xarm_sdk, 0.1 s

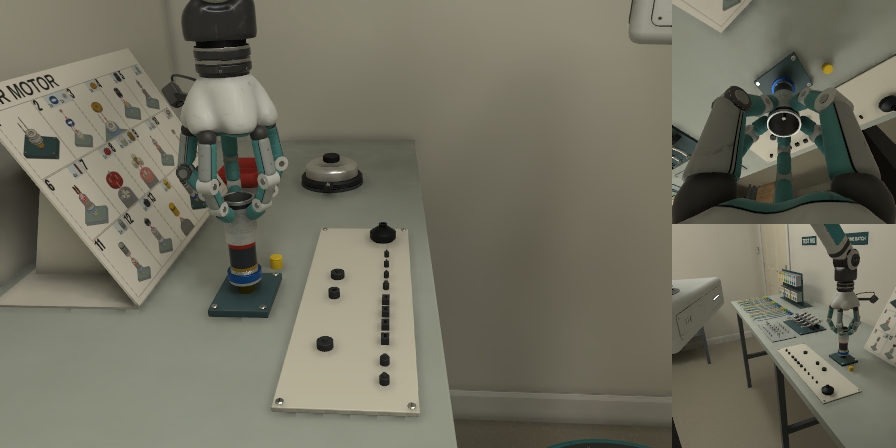R 547 378 975, 0 0 -100, -92 -38 0, 32, tips 0 -24 146, 23 -8 146, 14 20 146, -14 20 146, -23 -7 145. Camera 161 889 1212, 42 -82 -39, -90 -44 -3
arm.set_servo_cartesian([547.3, 378.4, 975.1, 179.9, 0.2, -67.4])
arm.set_gripper_position(174)
arm.move_thumb(0.0, -24.4, 145.7)
arm.move_index(23.2, -7.9, 145.6)
arm.move_middle(14.2, 19.7, 145.6)
arm.move_ring(-14.0, 19.5, 145.8)
arm.move_little(-23.0, -7.5, 145.4)

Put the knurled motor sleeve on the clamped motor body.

arm.set_servo_cartesian([547.6, 378.7, 974.7, 179.9, 0.2, -67.4])
arm.set_gripper_position(94)
arm.move_thumb(0.0, -12.7, 139.9)
arm.move_index(8.2, -3.5, 138.4)
arm.move_middle(4.3, 5.8, 137.2)
arm.move_ring(-4.1, 5.4, 137.7)
arm.move_little(-8.2, -2.6, 137.5)
